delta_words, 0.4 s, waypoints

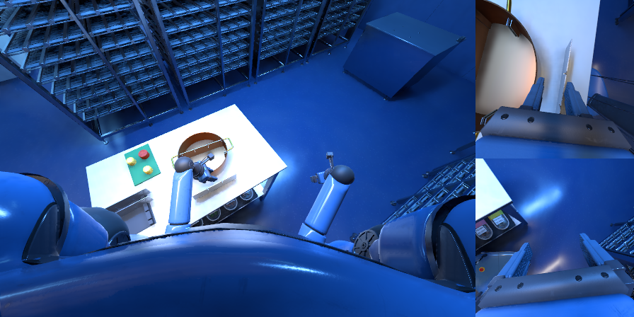R 424 731 307, 22 91 36, 95 -29 14, 94. L -133 773 332, 37 91 21, 48 0 -88, 42. Base. Camera 903, 0 87 49, 100 0 0

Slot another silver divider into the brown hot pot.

R right 0 L right 12 down 26 near 28 tipaway 0
